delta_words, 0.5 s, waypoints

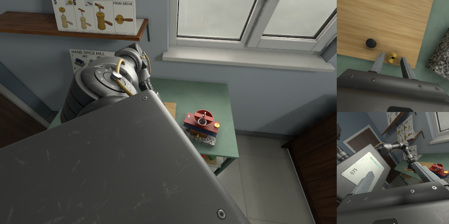R 321 226 -3, -79 7 61, 59 36 72, 110. L -42 797 434, 3 93 36, 100 0 -9, 44. Head 60 54. Camera 828, 0 81 59, 100 0 0

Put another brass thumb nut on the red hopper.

R right 0 tipaway 0 L down 1 tipaway 0 close 31
